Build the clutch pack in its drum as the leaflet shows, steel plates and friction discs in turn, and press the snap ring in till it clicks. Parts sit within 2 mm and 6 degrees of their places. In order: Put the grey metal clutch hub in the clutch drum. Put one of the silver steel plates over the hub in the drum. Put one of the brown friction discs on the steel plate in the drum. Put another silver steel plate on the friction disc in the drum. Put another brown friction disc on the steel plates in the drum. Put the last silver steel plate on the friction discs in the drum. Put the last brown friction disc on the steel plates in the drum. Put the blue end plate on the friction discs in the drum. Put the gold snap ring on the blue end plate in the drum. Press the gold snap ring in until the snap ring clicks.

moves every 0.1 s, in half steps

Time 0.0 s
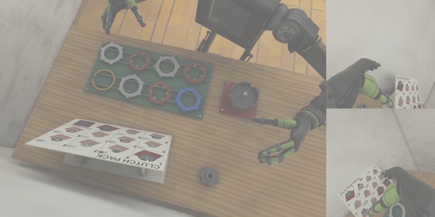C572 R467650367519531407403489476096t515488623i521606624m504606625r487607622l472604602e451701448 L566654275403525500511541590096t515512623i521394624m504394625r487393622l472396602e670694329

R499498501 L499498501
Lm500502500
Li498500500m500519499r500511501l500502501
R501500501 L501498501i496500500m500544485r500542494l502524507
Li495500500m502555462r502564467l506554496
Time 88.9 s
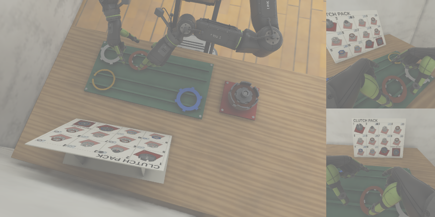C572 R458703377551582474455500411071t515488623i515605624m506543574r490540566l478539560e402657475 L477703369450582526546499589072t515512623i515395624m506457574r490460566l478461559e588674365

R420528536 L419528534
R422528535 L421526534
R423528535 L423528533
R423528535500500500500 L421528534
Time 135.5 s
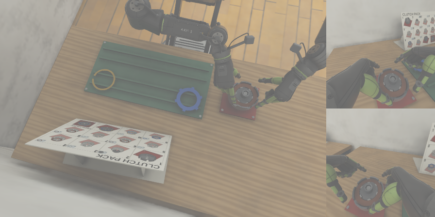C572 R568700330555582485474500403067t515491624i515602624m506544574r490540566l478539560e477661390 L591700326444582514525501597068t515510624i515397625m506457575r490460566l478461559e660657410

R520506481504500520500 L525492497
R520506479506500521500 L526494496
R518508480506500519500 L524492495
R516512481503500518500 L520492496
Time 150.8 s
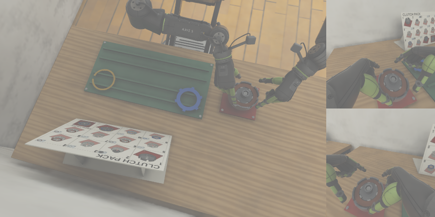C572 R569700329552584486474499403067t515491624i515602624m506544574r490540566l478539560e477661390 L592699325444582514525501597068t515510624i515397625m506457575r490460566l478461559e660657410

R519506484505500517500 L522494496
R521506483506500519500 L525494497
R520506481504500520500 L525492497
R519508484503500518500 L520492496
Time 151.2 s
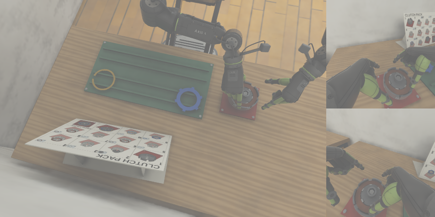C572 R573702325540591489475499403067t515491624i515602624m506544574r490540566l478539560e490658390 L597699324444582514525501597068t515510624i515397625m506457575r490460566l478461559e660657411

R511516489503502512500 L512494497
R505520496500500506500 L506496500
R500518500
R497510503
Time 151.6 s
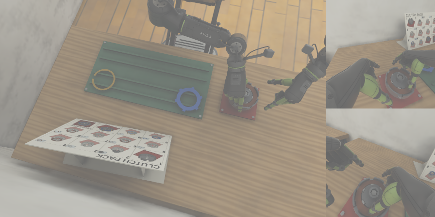C572 R574706324536593490475499403067t515491624i515602624m506544574r490540566l478539560e496659391 L599698324444582514525501597068t515510624i515397625m506457575r490460566l478461559e660657411

R497504503
R497502503
R497500503
R494498502
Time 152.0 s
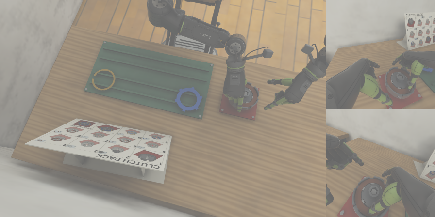C572 R574707324536593490475499403067t515491624i515602624m506544574r490540566l478539560e495660391 L599698324444582514525501597068t515510624i515397625m506457575r490460566l478461559e660657411

R494498502
R494498502e503496501
R495498504e502492499
R495496504 Le499504498
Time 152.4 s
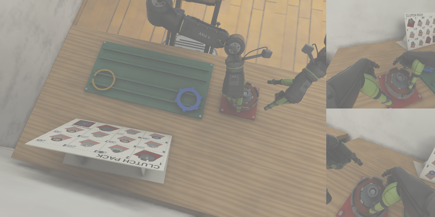C572 R573707324536593490475499403067t516490624i515602624m506544574r490540566l478539560e494659391 L599699324444582514525501597068t515510624i515397625m506457575r490460566l478461559e660657411

R494484507499500498500 L495498504
R494464507499500496500 L493492503
R486472514497500488500 L483502507
R483480522495500483500 L476502510
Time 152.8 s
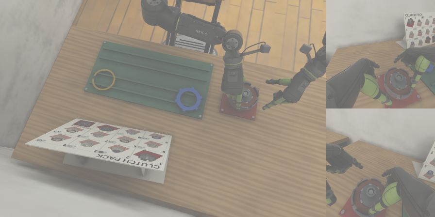C572 R572702326541590488475499403067t515490624i515602624m506544574r490540566l478539560e490657390 L597699324444582514525501597068t515510624i515397625m506457575r490460566l478461559e660657410

R478486526494500479500 L472502511
R480486525496500478500 L472502511
R482488520497500482500 L476502510
R489490515497498486500 L481500507
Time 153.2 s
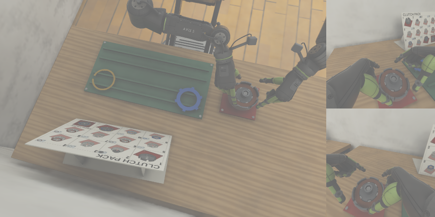C572 R568699330553583485474499403067t515490624i515602624m506544574r490540566l478539560e478659390 L591700326444582514525501597068t515510624i515397625m506457575r490460566l478461559e660657410

R494494511 L491500504
hold
hold
hold
L497496503
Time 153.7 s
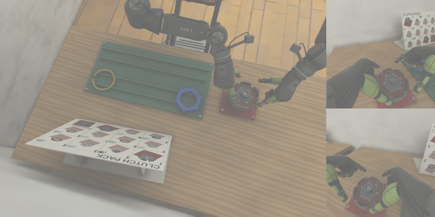C572 R568699330555582485475499403067t515490624i515602624m506544574r490540566l478539560e476660390 L591700326444582514525501597068t515510624i515397625m506457575r490460566l478461559e660658410

hold
hold
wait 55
R494498502 L493498503497502497500t500496501i500503501
R491496504 L489500504496504495500t500487501i500512501
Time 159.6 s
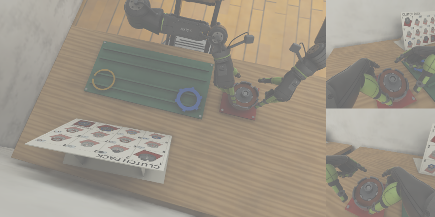C572 R568699330555582485475499403067t515490624i515602624m506544574r490540566l478539560e475660390 L590700326445582513526501597067t515509624i515398625m506457575r490460566l478461559e660658409

R487496505 L487502505497504493500
R487496505 L487502505497504493500t500490499i500510499
R490496506 L487500505496504495500t500500499i500499500m500500499
R491496506 L487502505496504495500t500496500i500505500m500500497r500500497l501500498
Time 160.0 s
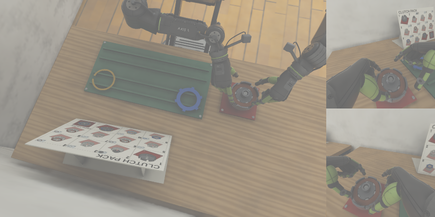C572 R565699331555582485475499403067t515490624i515602624m506544574r490540566l478539560e473660391 L588701326449585513529503596047t515496624i515410626m506457575r490460566l478461559e659658408

R490496506 L488502507495504493500t500499500i500501500m500500499r500500501l501500500
R489496504 L488502507497504493500m500500501r500500501
R489496504 L485500506497504493500l500500501
R490496506 L485502506496504495500
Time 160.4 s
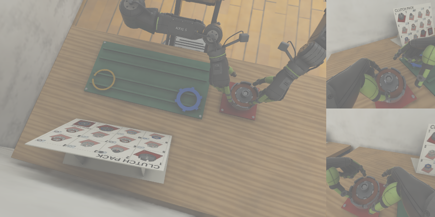C572 R563699331555582485475499403067t515490624i515602624m506544574r490540566l478539560e471660391 L586702327454588512532503595046t515495624i515412626m506457574r490460566l479461559e658658407

R490496506 L487502505496504495500
R489494504 L487502505497502493500
R489494504 L487500505497502493500
R489496504 L487502505495504493500
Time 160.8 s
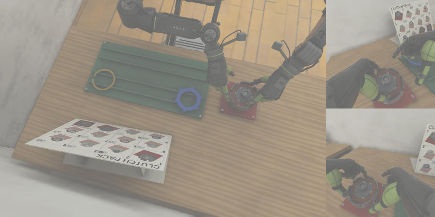C572 R561698332555582485475499403067t515490624i515602624m506544574r490540566l478539560e469660391 L583703327458590511534504594046t515495624i515411626m506457574r490460566l479461559e658658406

R490496506 L487502505496504495500
R489496504 L487502505496504495500
R489496504 L487504505495504493500
R491496506 L488508507
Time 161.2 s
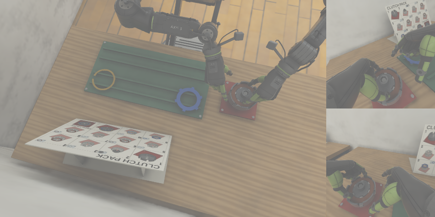C572 R559698332555582485475499403067t515490624i515602624m506544574r490540566l478539560e467660391 L581704328462592510537505593046t515495624i515411626m506457574r490460566l479461559e657659404

L493512505499502496500
R497498503 L499516503
L499514503
L499508503
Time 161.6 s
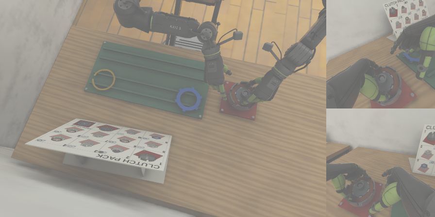C572 R559698333555582485475499403067t515490624i515602624m506544574r490540566l478539560e466660392 L580707328464593510538505592046t515495624i515411626m506457574r490460566l479461559e657659404

L497506503
L497506503500498500500
hold
L497506503500498500500
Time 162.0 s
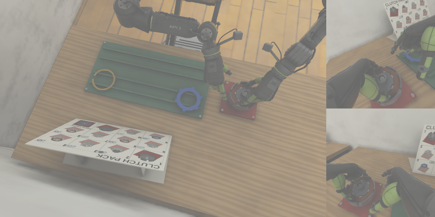C572 R559698333555582485475499403067t515490624i515602624m506544574r490540566l478539560e466660392 L581707328464593510537505593046t516495624i515411626m506457574r490460566l479461559e657660404

L497506503498496501500t499499500
hold
Lt499498500
L498506505500498500500
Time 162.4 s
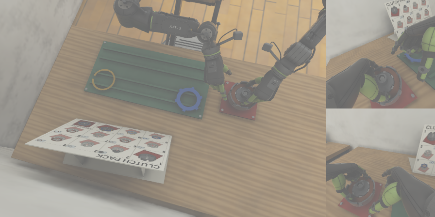C572 R559698333555582485475499403067t515490624i515602624m506544574r490540566l478539560e466660392 L581707328463593509536505593047t515496624i515411626m506457574r490460566l479461559e657659404

L498506505500496500500
hold
L497506503498498501500t499498501
L497506503498498501500
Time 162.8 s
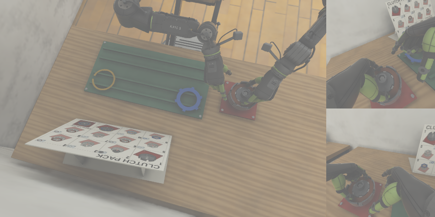C572 R559698333555582485475499403067t515490624i515602624m506544574r490540566l478539560e466660392 L581707328463593509534504594046t515495624i515411626m506457574r490460566l479461559e657659404

L498506505498496501500
hold
L498508505498498501500
L497508503498498501500t500498500
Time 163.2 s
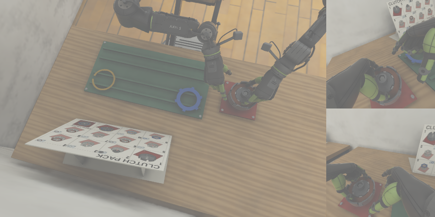C572 R559698333555582485475499403067t515490624i515602624m506544574r490540566l478539560e466660392 L581707328463593508533505594046t514495625i515411626m506457574r490460566l479461559e657659404

L495508504498496501500
hold
L498508505498498501500
L498508505498496501500t501498500
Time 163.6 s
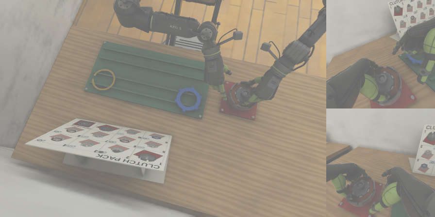C572 R559698333555582485475499403067t515490624i515602624m506544574r490540566l478539560e466660392 L581707328463593507531505595046t514495624i515411626m506457574r490460566l479461559e657659404

hold
L497504503t501498500
L497490503t502498500
R503498501t500497499i500503499 L501472502500498504500t502505500i500494500
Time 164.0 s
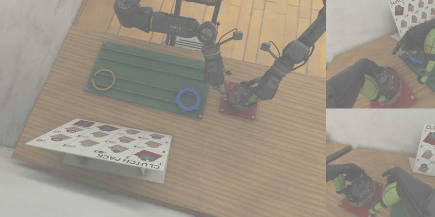C572 R559698333555582485475499403067t515490624i515602624m506544574r490540566l478539560e466660392 L581707328463593507530505595046t514494624i515411626m506457574r490460566l479461559e657659404

R514500499 L516468498504496509500t501518499i500483498
R525500497e530498494 L533476496509496516500t500518499
R530502494e536498494 L538484493510498520500
R530502494e535498495 L538486492510498520500
